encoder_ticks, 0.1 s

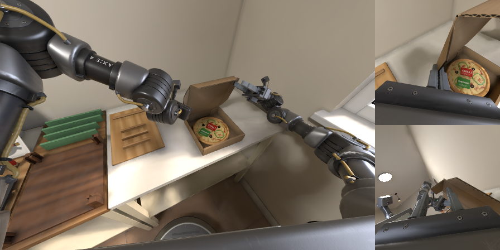R joints 55 49 -64 72 31 69 -41, 612 -280 248, 7 89 46, 84 19 -51, 44. L joints 115 4 -113 117 -58 -43 -17, 577 -28 171, 77 -33 -55, -51 -84 -21, 2. Torso joints 687. Base. Head -5 47. Camera 131 -7 523, 68 -6 -73, -9 -100 0
2675,2601,1322,2871,2402,2835,1576,44,3362,2093,764,3374,1387,1559,1851,2,687,0,0,2048,1990,2579

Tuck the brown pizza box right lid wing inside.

2803,2690,1155,2910,2352,2774,1452,44,3362,2093,762,3377,1386,1551,1854,3,687,0,0,2048,1989,2578
